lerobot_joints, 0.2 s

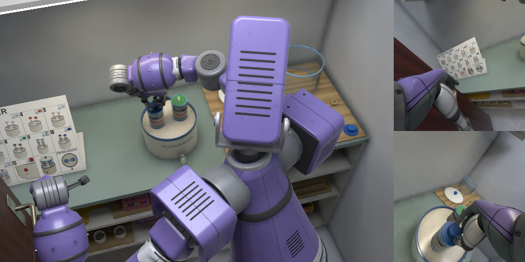R joints 108 2 -104 52 83 -113 150, 547 -84 233, -1 0 -100, -22 -98 0, 16, tips 12 31 123, 24 67 125, 5 56 121, -10 43 56. L joints 21 60 24 127 63 -96 21, 391 376 312, 0 0 -100, -100 0 0, 96, tips 15 12 123, 21 -106 124, 4 -106 125, -13 -107 122. Torso joints 498. Base. Camera -299 445 1307, 48 -40 -78, -67 -74 -3
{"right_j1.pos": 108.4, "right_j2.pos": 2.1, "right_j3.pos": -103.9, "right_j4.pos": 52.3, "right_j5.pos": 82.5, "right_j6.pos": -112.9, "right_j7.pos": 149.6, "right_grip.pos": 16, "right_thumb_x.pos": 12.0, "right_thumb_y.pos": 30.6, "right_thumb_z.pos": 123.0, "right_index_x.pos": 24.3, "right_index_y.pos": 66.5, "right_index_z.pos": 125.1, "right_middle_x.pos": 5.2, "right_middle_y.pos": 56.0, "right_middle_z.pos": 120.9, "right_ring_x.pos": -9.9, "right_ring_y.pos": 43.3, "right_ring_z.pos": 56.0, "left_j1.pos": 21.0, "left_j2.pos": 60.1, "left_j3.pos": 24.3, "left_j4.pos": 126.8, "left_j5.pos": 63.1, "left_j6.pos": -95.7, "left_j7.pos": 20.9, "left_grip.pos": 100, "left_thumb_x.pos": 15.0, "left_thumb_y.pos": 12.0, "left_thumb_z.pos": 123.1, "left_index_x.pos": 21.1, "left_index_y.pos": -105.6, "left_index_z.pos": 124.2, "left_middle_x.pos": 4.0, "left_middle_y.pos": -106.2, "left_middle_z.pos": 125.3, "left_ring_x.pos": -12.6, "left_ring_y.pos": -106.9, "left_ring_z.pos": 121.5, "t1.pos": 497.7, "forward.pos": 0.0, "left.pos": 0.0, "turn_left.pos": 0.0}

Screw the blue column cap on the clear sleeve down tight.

{"right_j1.pos": 107.9, "right_j2.pos": 1.1, "right_j3.pos": -103.6, "right_j4.pos": 48.6, "right_j5.pos": 82.6, "right_j6.pos": -113.8, "right_j7.pos": 150.9, "right_grip.pos": 0, "right_thumb_x.pos": 28.0, "right_thumb_y.pos": 62.6, "right_thumb_z.pos": 108.0, "right_index_x.pos": 20.6, "right_index_y.pos": 46.1, "right_index_z.pos": 117.0, "right_middle_x.pos": 5.2, "right_middle_y.pos": 55.0, "right_middle_z.pos": 121.9, "right_ring_x.pos": -9.9, "right_ring_y.pos": 43.3, "right_ring_z.pos": 56.1, "left_j1.pos": 21.4, "left_j2.pos": 60.3, "left_j3.pos": 23.7, "left_j4.pos": 126.9, "left_j5.pos": 63.0, "left_j6.pos": -95.6, "left_j7.pos": 21.3, "left_grip.pos": 100, "left_thumb_x.pos": 15.0, "left_thumb_y.pos": 12.0, "left_thumb_z.pos": 123.1, "left_index_x.pos": 21.1, "left_index_y.pos": -105.6, "left_index_z.pos": 124.2, "left_middle_x.pos": 4.0, "left_middle_y.pos": -106.2, "left_middle_z.pos": 125.3, "left_ring_x.pos": -12.6, "left_ring_y.pos": -106.9, "left_ring_z.pos": 121.5, "t1.pos": 497.8, "forward.pos": 0.1, "left.pos": 0.0, "turn_left.pos": 0.0}
